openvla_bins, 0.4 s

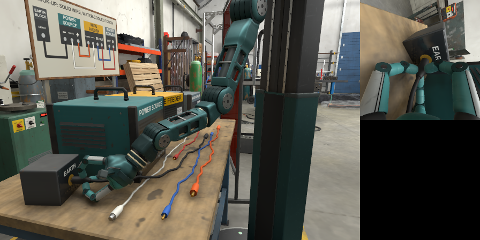R -270 173 641, -93 31 19, -13 -77 63, 16, tips 0 -13 136, 17 10 135, -14 8 137. Base. Camera 344, -1 -98 -22

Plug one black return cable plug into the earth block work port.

120 128 128 127 129 128 2 128 128 128 129 129 129 128 128 128 128 128 128
